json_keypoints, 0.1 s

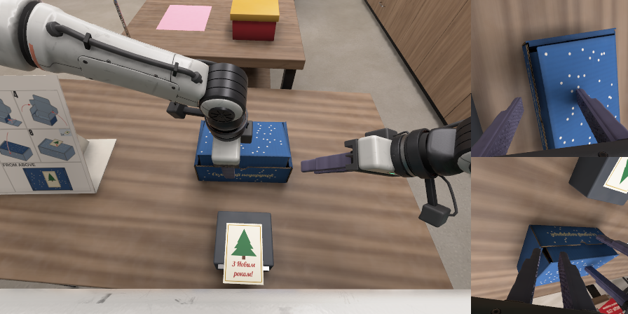R 397 -167 149, 38 49 -78, -18 87 46, 28. L 455 12 107, 28 -1 -96, 96 -4 28, 83. Base. Head 0 55. Camera 142 0 549, 57 0 -82, 0 -100 0
{"right": {"points": [351.1, -226.0, 242.6, 401.3, -188.1, 137.6, 392.9, -146.2, 159.8]}, "left": {"points": [421.5, 14.1, 222.1, 504.2, 10.3, 121.1, 405.5, 14.6, 92.5]}, "base": [0.0, 0.0, 0.000], "head": [0.001, 0.959]}

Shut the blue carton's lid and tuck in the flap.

{"right": {"points": [317.1, -223.4, 239.8, 340.6, -165.6, 134.5, 332.9, -128.4, 164.2]}, "left": {"points": [434.0, 12.9, 216.5, 501.4, 9.9, 103.1, 392.4, 14.7, 91.3]}, "base": [-0.1, 0.0, 0.000]}
